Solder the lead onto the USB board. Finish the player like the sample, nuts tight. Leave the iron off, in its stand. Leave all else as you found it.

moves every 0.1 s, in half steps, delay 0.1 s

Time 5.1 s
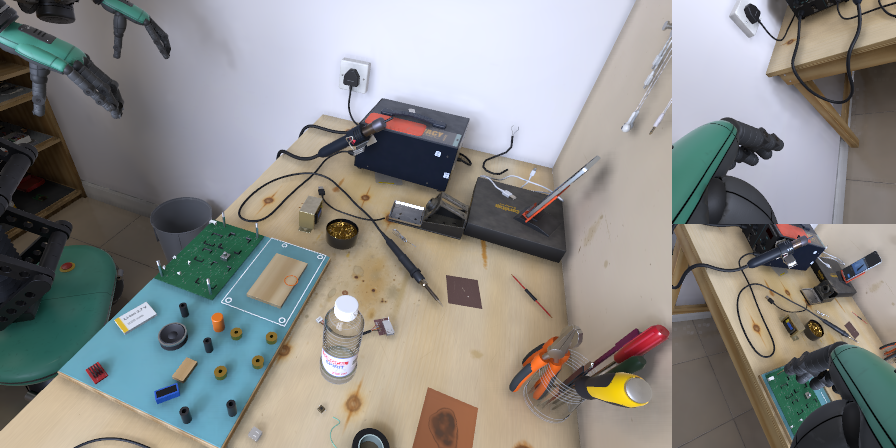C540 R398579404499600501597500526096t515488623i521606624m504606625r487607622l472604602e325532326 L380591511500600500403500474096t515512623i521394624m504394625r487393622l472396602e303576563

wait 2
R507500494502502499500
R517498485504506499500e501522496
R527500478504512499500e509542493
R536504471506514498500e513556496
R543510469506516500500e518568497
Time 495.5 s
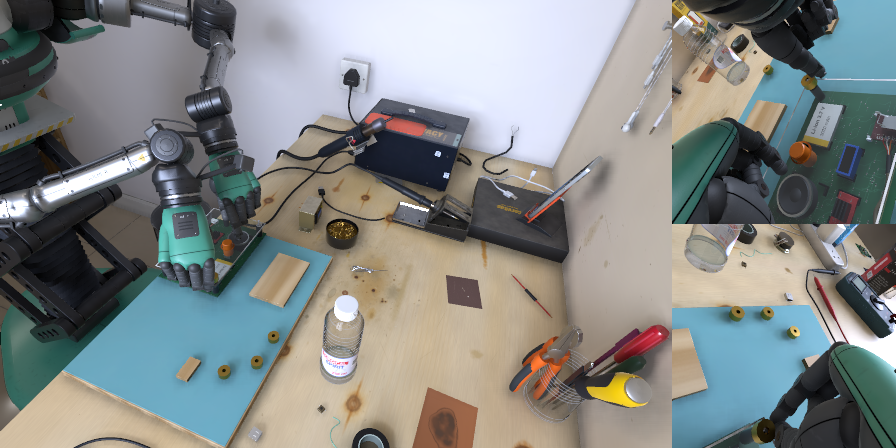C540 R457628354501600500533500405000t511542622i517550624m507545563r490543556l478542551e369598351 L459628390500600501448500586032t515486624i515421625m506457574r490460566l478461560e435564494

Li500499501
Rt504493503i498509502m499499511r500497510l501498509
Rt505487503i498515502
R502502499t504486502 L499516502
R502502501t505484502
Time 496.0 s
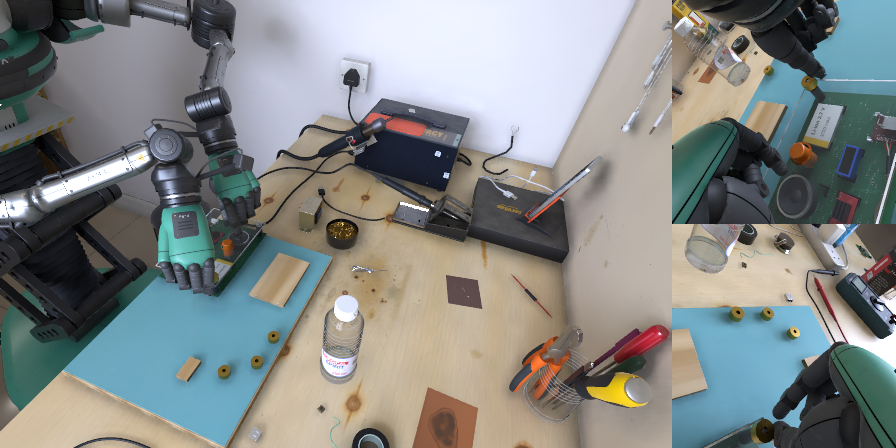C540 R457628354501600500532500405000t512540622i515562625m506544574r490540566l479539559e369598351 L459627390501600500448500586032t515486624i515422625m506457574r490460566l478461560e434565494

Rt505483503 Lt501497501
Rt506483503
Rt507482504 Li499498500
Rt507481504
Rt507480504 Lt502497500
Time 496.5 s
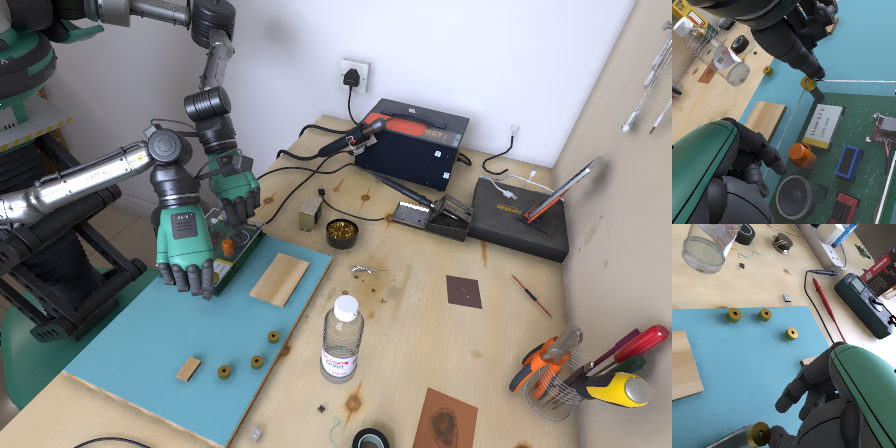C540 R457628353501600500532500405003t513536622i515564626m506544574r490540566l479539559e369598350 L459627389500600501448500586032t514486625i515420626m506457574r490460566l478461560e434564494

Rt508479504
Rt508478504 Li501500500
Rt509477503
Rt509476503 Lt503496500
R503504512t509475503 L501516504498500501500i500501500
Rt510474503
Rt510474503 Li500501500
Rt510474503
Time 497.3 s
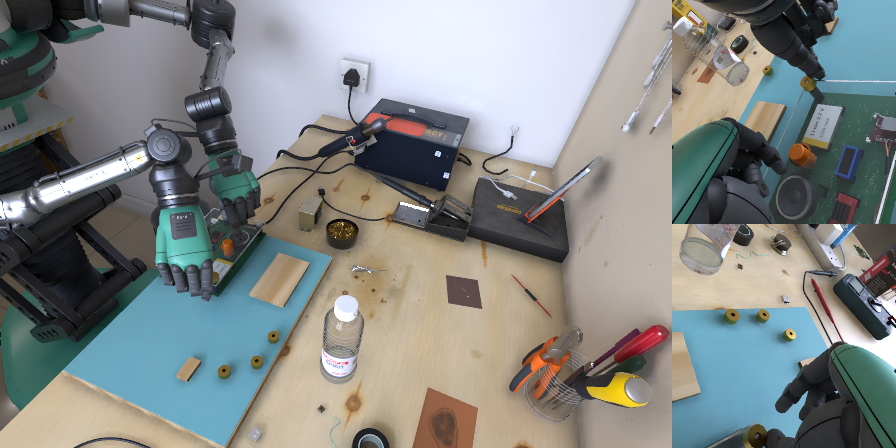C540 R457627352501600500532500405006t514533623i515564626m506544574r490540566l479539559e369597350 L459627390500600500449500586033t514486625i515420625m506457574r490460566l478461560e434564494

Rt510473503
hold
R505506517502488501500t511473502 Lt503495499
R502504522502464501500t511473502
R499502527502442501500t511472502 L499516502t504495499
R501504489498516501500
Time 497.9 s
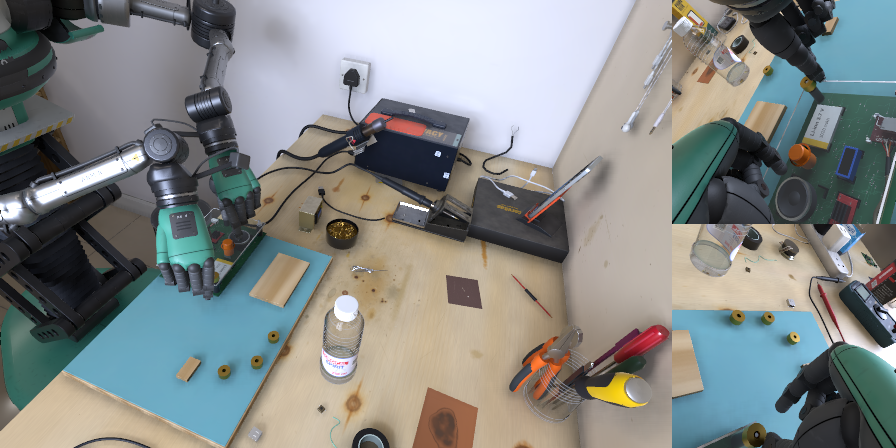C540 R457627355500600501547501412025t521514626i515564626m506544574r490540566l479539559e366599347 L459628390500600500448500586031t516484624i515420625m506457574r490460566l478461560e434565494

Rt503497500 Li500501500
Rt498507501 Lt501499501
Rt494517500 Lt500500501i500502500
Rt493521500
R501504496498504501500t493492499i500507500
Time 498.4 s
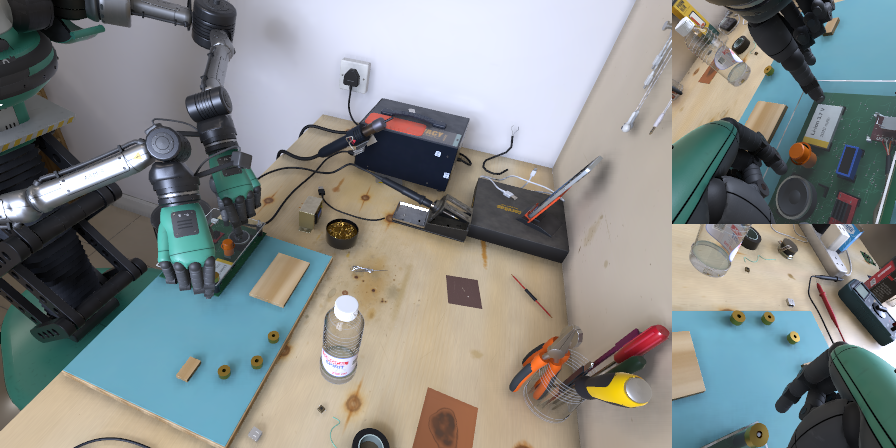C540 R457627353500600500536500407026t521513626i515564626m506544574r490540566l479539559e369598350 L459627390500600500448500586029t517483624i515421625m506457574r490460566l478461560e434565494

R501504498498506501500t496506499i500505500 Lt500501501
R501504498498508501500t496504498i500509500
R499504498500508500500t497509498 L499518502t499502501
R501504498500510500500t498506498 Lt499502500i500499500
R501502498500510500500t498503498 Lt499503500
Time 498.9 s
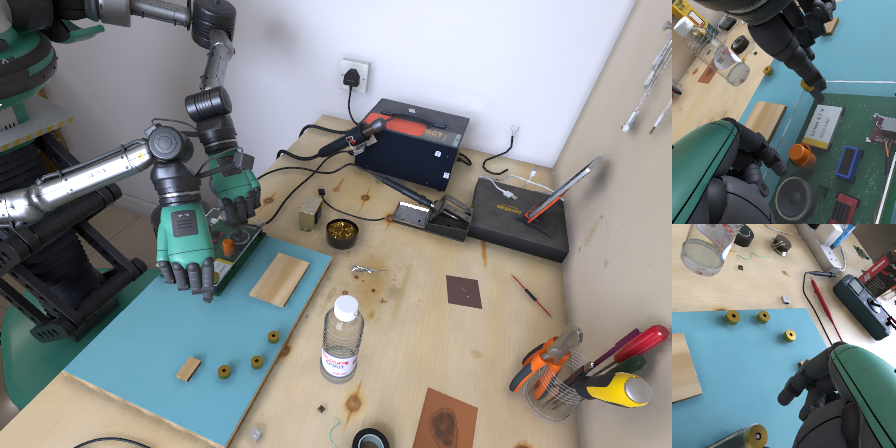C540 R457627353500600500531500405024t515519624i515574626m506544574r490540566l479539559e370597351 L459627390500600500448500586029t516484625i515422625m506457574r490460566l478461560e434565494

R502502499498510501500
R502502499498508501500t500501499 Li500499500
R502500499500508500500t501500500 L499516504t499503500
R501500498500508500500 Li500498500
Rt502499501 L501518504t499504500
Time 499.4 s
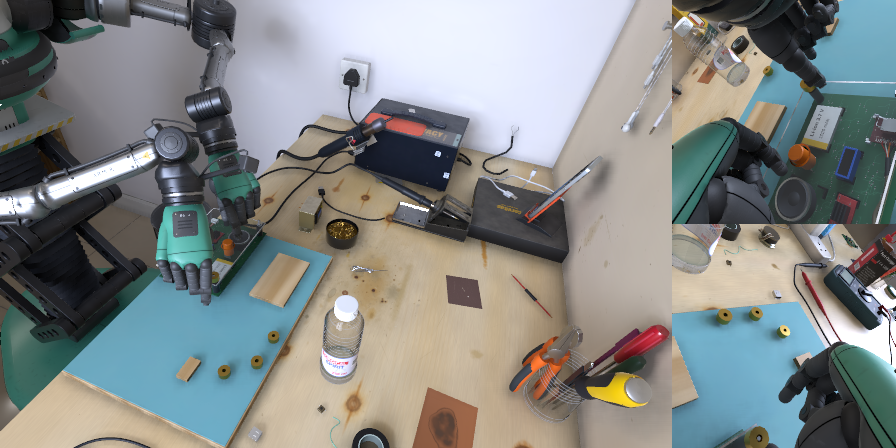C540 R457627353500600500523500403024t513521623i515575626m506544574r490540566l479539559e371597353 L459627389500600500448500586030t516484624i515421625m506457574r490460566l478461560e434565494

Lt499504501
Rt503500501 Lt499504501
Rt503500501 Lt499504501
R502502501 L499518504
R502502499t503499501 Li500501500
Lt499505500
R502502499t504499501
Rt504499500
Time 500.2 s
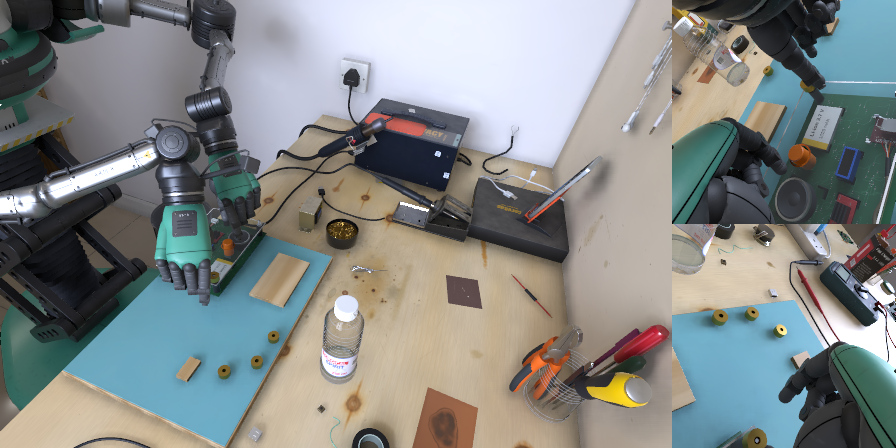C540 R457627352500600500522500402025t515519625i515575626m506544574r490540566l479539559e371597353 L459628389500600500448500586031t516485624i515421625m506457574r490460566l478461560e434565494

hold
Lt498505501
hold
hold
R502500501
hold
Lt499506500
Rt503500500
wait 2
R502500501500490500500
R502500508500470500500
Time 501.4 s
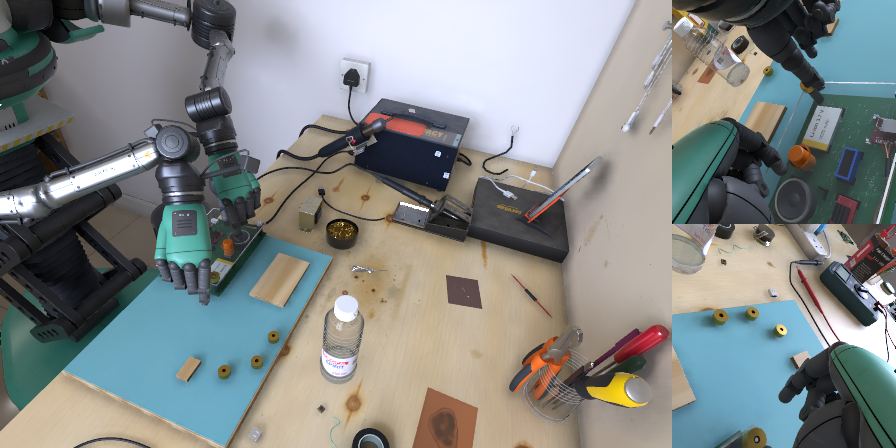C540 R457627353500600500522500403026t515518624i515575626m506544574r490540566l479539559e371597353 L459627389500600500448500586031t515485624i515421625m506457574r490460566l478461560e434565494

R501502512500454500500 Li500499500
R499502513501448502500
R497502511501446502500t498500500
R496500509500446500500
R503502497500518500500
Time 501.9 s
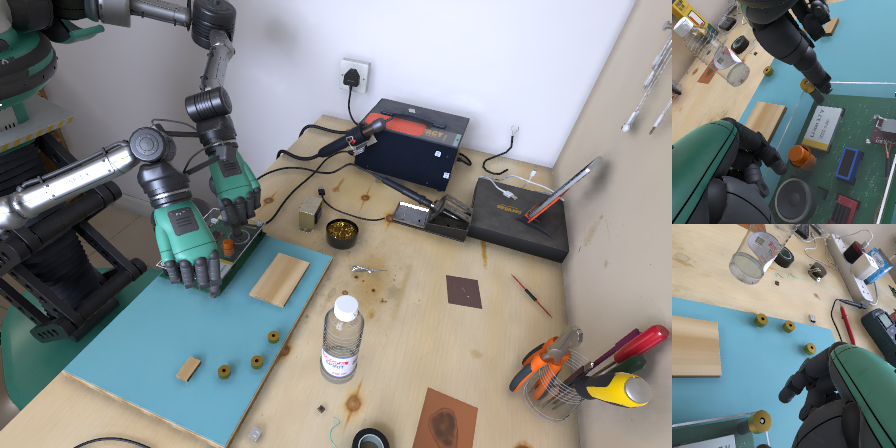C540 R456627356500600499563500423026t516518625i515575626m506544574r490540566l479539559e363600345 L459627389500600500448500586031t516485624i515421625m506457574r490460566l478461560e434565494

Rt499500500 Lt498506500
hold
Lt499506501
R499500498
R499500498500502500500t499496500i499505500 Lt498506501
